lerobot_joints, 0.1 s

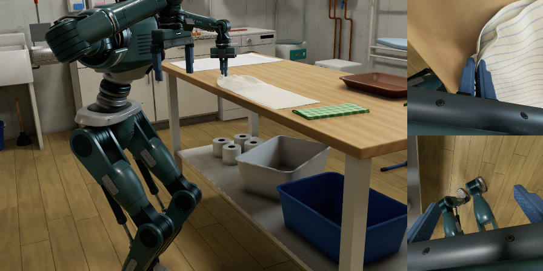R joints 100 68 -75 127 -72 107 -98, 330 -267 728, 1 0 -100, -34 -94 0, 110. L joints 76 122 -88 123 -89 76 -83, 200 513 575, 1 -1 -100, 99 11 1, 4. Torso joints 360. Camera 860 -1364 944, -36 88 -31, 93 37 -5
{"right_j1.pos": 100.2, "right_j2.pos": 68.5, "right_j3.pos": -74.7, "right_j4.pos": 127.2, "right_j5.pos": -71.6, "right_j6.pos": 106.9, "right_j7.pos": -98.2, "right_grip.pos": 100, "left_j1.pos": 75.7, "left_j2.pos": 122.3, "left_j3.pos": -88.4, "left_j4.pos": 123.4, "left_j5.pos": -88.5, "left_j6.pos": 76.5, "left_j7.pos": -82.7, "left_grip.pos": 3, "t1.pos": 360.0}

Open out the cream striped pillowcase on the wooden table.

{"right_j1.pos": 100.2, "right_j2.pos": 68.5, "right_j3.pos": -74.7, "right_j4.pos": 127.2, "right_j5.pos": -71.6, "right_j6.pos": 106.8, "right_j7.pos": -98.2, "right_grip.pos": 100, "left_j1.pos": 78.2, "left_j2.pos": 121.3, "left_j3.pos": -84.0, "left_j4.pos": 120.5, "left_j5.pos": -86.2, "left_j6.pos": 82.3, "left_j7.pos": -77.9, "left_grip.pos": 5, "t1.pos": 360.2}
